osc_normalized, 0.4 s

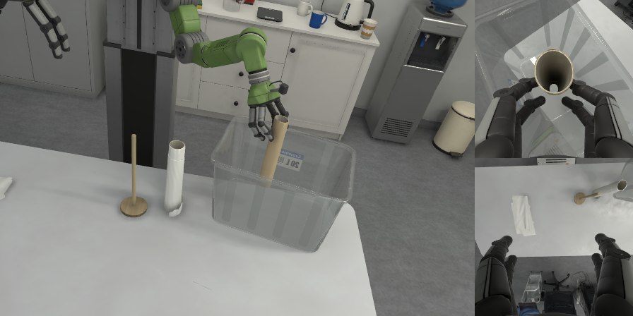R 634 -39 532, 0 0 -100, 0 100 0, 126, tips 18 -74 147, 18 74 147, -18 74 147, -18 -74 147. L 413 516 275, 36 40 -84, 75 -66 0, 33, tips 18 24 147, 18 -25 147, -18 -22 146, -18 22 146. Camera 1392 401 908, -80 3 -60, -8 98 15

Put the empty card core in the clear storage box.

[0.000, 0.000, 0.000, 0.000, 0.000, 0.000, -1.00, 0.000, 0.000, 0.000, 0.000, 0.000, 0.000, 0.000, 0.000, 0.000, 0.000, 0.000, 0.000, -0.004, -0.001, -0.461, 0.004, -0.001, 0.003, 0.54, 0.000, 0.006, 0.004, 0.000, 0.000, 0.000, 0.000, 0.000, 0.000, 0.000, 0.000, 0.000]
